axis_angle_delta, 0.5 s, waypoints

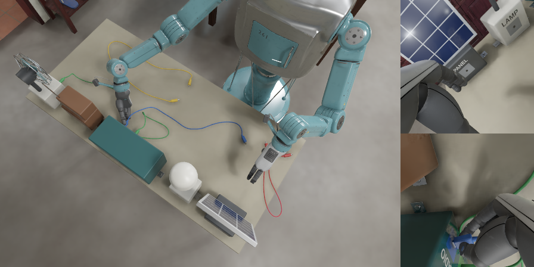R 741 -328 802, 77 61 -18, -21 -2 -98, 0, tips 11 43 121, 17 61 127, 7 45 63. L 600 217 872, 0 0 -100, -100 0 0, 96, tips 15 12 123, 21 -106 124, 4 -106 125. Base. Camera 916 159 1841, -29 -18 -94, -57 82 1

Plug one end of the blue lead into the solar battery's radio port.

right position: 1.5 0.6 0.6; rotation: 0.21 -0.96 -0.18 1.0; thumb: 0.6 0.8 -0.2; index: 0.2 -2.1 -0.7; middle: 0.0 0.0 0.0
left position: 0.1 0.1 -0.1; rotation: -0.42 0.91 -0.04 0.1
base: 0.0 0.0 0.0
